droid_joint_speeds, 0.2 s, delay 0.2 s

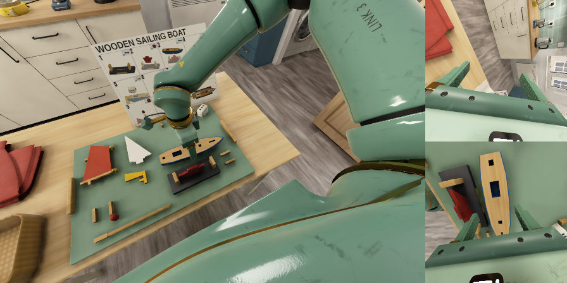R joints 126 14 -129 111 -89 62 154, 423 -64 78, -5 0 -100, 100 2 -5, 79. L joints 85 29 -2 90 90 -147 121, 635 396 429, 76 -1 -65, 55 -50 66, 110. Torso joints 249. Base. Camera 167 -30 489, 48 -24 -84, -44 -90 0

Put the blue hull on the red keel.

[-0.01, 0.00, 0.00, 0.00, -0.02, -0.01, 0.06, 0.29, 0.00, 0.00, 0.00, 0.00, 0.00, 0.00, 0.00, 0.00, 0.000, 0.000, 0.000, 0.00]
